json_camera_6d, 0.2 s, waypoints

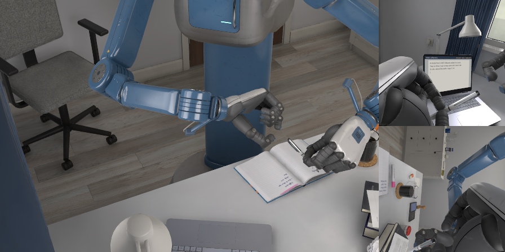R 252 24 1480, 78 62 9, 45 -66 60, 14, tips 24 42 154, 24 92 157, 9 62 106, -14 57 94, -30 55 85. L 329 98 1502, -73 49 47, 25 -46 85, 0, tips 24 -55 154, 26 -76 156, 9 -64 89, -14 -61 79, -31 -60 72. Camera 1247, -3 -79 -61
{"right": {"position": [0.252, 0.024, 1.480], "rotation": [-0.426, 0.429, 0.796, 0.454, -0.660, 0.598], "gripper": 0.014, "thumb": [0.024, 0.042, 0.154], "index": [0.024, 0.092, 0.157], "middle": [0.009, 0.062, 0.106], "ring": [-0.014, 0.057, 0.094], "little": [-0.030, 0.055, 0.085]}, "left": {"position": [0.329, 0.098, 1.502], "rotation": [-0.633, -0.744, -0.214, 0.248, -0.457, 0.854], "gripper": 0.000, "thumb": [0.024, -0.055, 0.154], "index": [0.026, -0.076, 0.156], "middle": [0.009, -0.064, 0.089], "ring": [-0.014, -0.061, 0.079], "little": [-0.031, -0.060, 0.072]}}

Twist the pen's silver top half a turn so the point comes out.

{"right": {"position": [0.259, 0.026, 1.481], "rotation": [-0.449, 0.415, 0.791, 0.466, -0.646, 0.604], "gripper": 0.008, "thumb": [0.025, 0.048, 0.153], "index": [0.025, 0.087, 0.155], "middle": [0.009, 0.062, 0.103], "ring": [-0.014, 0.057, 0.092], "little": [-0.030, 0.055, 0.083]}, "left": {"position": [0.330, 0.098, 1.501], "rotation": [-0.633, -0.744, -0.215, 0.248, -0.457, 0.854], "gripper": 0.000, "thumb": [0.030, -0.080, 0.139], "index": [0.033, -0.050, 0.136], "middle": [0.009, -0.064, 0.089], "ring": [-0.014, -0.061, 0.080], "little": [-0.030, -0.060, 0.072]}}
